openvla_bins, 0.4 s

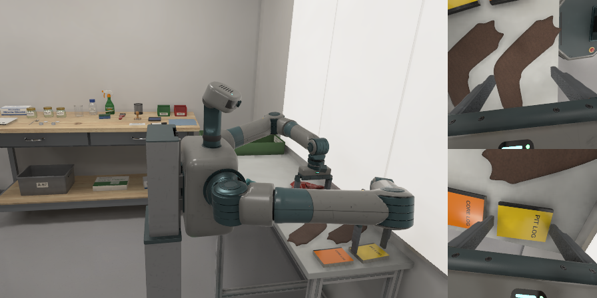R 572 387 1209, -4 95 31, 96 -5 28, 128. L 380 235 1352, -4 95 31, -98 3 -21, 128. Base. Camera 1536, 4 -95 -31

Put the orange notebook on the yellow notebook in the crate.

128 128 128 128 128 128 255 128 128 128 128 128 128 255 128 128 128
